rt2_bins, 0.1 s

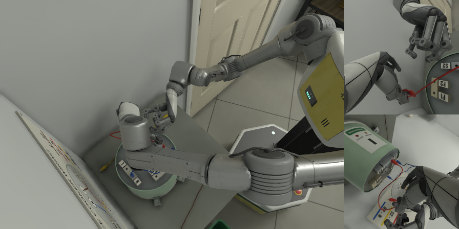R 710 -92 1004, 96 25 -13, -27 95 -13, 14, tips 16 29 122, 18 72 124, 6 47 80, -11 44 71. L 789 -103 1018, 43 -10 -90, 22 97 -1, 38, tips 13 -14 128, 16 -89 129, 6 -47 80, -11 -44 71. Base. Camera 682 291 1820, -7 -44 -90, -98 21 -2

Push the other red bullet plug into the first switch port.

0 132 129 129 130 123 125 219 128 128 128 128 128 128 128 128 128 128 128 128 127 126 128 128 128 128 161 128 128 128 128 128 128 128 128 128 128 128 128 128 128 128
